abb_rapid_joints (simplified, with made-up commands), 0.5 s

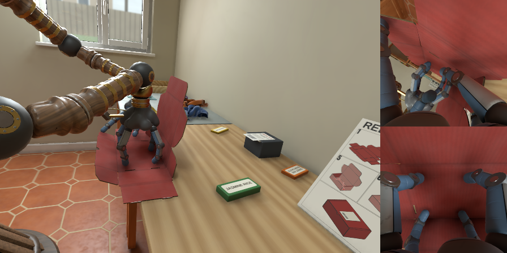R joints 31 32 -74 98 32 -105 5, 595 -34 21, 0 0 -100, 71 71 0, 121, tips 0 -70 178, 70 0 179, -1 71 179, -68 0 179. L joints 58 59 -107 82 115 -64 -98, 599 144 35, -20 -75 -63, 24 59 -77, 15, tips 0 0 178, 137 0 165, 0 -34 132, -97 4 178. Torso joints 406. Base. Camera 495 -756 380, 35 88 -31, 94 -34 10
T_ROB_R: MoveAbsJ [30.6,32.1,-73.9,97.5,32.0,-104.7,4.8], v10, fine, tool0;
T_ROB_R: g_MoveTo 121.3;
T_ROB_R: Set_thumb [0.0,-69.8,178.4];
T_ROB_R: Set_index [70.5,0.2,178.9];
T_ROB_R: Set_middle [-1.2,71.1,178.8];
T_ROB_R: Set_ring [-68.4,-0.5,178.7];
T_ROB_L: MoveAbsJ [57.6,59.0,-106.6,81.9,114.6,-64.1,-97.8], v10, fine, tool0;
T_ROB_L: g_MoveTo 14.7;
T_ROB_L: Set_thumb [0.0,0.1,178.4];
T_ROB_L: Set_index [136.7,0.3,164.9];
T_ROB_L: Set_middle [0.1,-34.2,132.2];
T_ROB_L: Set_ring [-97.2,4.4,178.0];
Set_torso [406.2];
Set_base [0.0,0.0,0.0];

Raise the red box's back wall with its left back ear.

T_ROB_R: MoveAbsJ [30.6,31.7,-74.6,96.5,31.3,-103.6,4.4], v10, fine, tool0;
T_ROB_R: g_MoveTo 120.6;
T_ROB_R: Set_thumb [0.0,-69.7,179.0];
T_ROB_R: Set_index [71.5,1.2,180.9];
T_ROB_R: Set_middle [0.4,70.1,179.8];
T_ROB_R: Set_ring [-73.9,3.6,180.7];
T_ROB_L: MoveAbsJ [52.7,59.7,-103.6,74.8,116.2,-71.9,-106.7], v60, fine, tool0;
T_ROB_L: g_MoveTo 14.4;
T_ROB_L: Set_thumb [0.0,-0.5,178.1];
T_ROB_L: Set_index [111.5,5.6,178.7];
T_ROB_L: Set_middle [0.2,-34.0,133.0];
T_ROB_L: Set_ring [-90.2,1.8,179.6];
Set_torso [404.7];
Set_base [0.5,-0.1,0.0];
